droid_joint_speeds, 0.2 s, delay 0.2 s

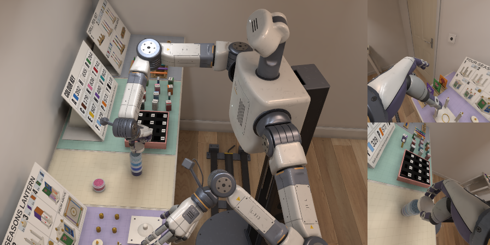R joints 90 17 -110 86 101 -106 -165, 480 -125 967, 0 0 -100, -59 -81 0, 42, tips 15 18 124, 25 74 125, 6 75 125, -10 43 56, -22 42 51. L joints -2 65 22 138 34 -85 95, 488 410 1189, 63 -20 -75, -52 -83 -21, 96, tips 15 12 123, 23 -106 124, 6 -106 125, -10 -40 66, -21 -39 60. Torso joints 777. Base. Camera 574 1041 2192, -17 -71 -69, -98 20 3

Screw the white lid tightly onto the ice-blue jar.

[-0.01, 0.00, 0.00, 0.00, 0.00, 0.00, 0.00, 0.72, 0.000, 0.000, 0.000, 0.000, 0.000, 0.000, 0.000, 0.000, 0.000, 0.000, 0.000, 0.000, 0.000, 0.000, 0.000, 0.30, -0.29, -0.92, -0.08, -0.27, 0.39, 0.05, 0.00, 0.000, 0.000, 0.000, 0.000, 0.000, 0.000, 0.000, 0.000, 0.000, 0.000, 0.000, 0.000, 0.000, 0.000, 0.000, 0.003, 0.000, 0.000, 0.00]
